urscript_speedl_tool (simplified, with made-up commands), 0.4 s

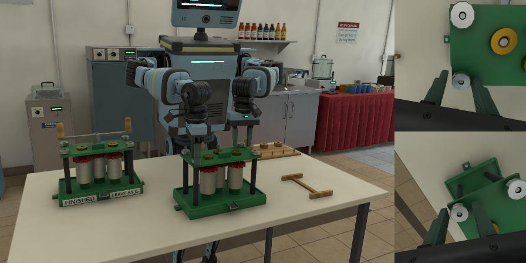R 0 349 937, 1 100 0, -19 0 98, 40. L 169 350 1106, 1 100 1, -98 1 -19, 41. Base. Camera 540, 0 27 96, 100 -1 0

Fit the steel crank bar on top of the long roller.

right: speedl(in_tool([-0.006, 0.008, -0.060, 0.00, 0.00, -0.10]), a=5)
right: rq_move(162)
left: speedl(in_tool([-0.014, -0.019, -0.062, 0.00, 0.00, 0.00]), a=5)
left: rq_move(161)
set_base([0.000, 0.000, 0.000])
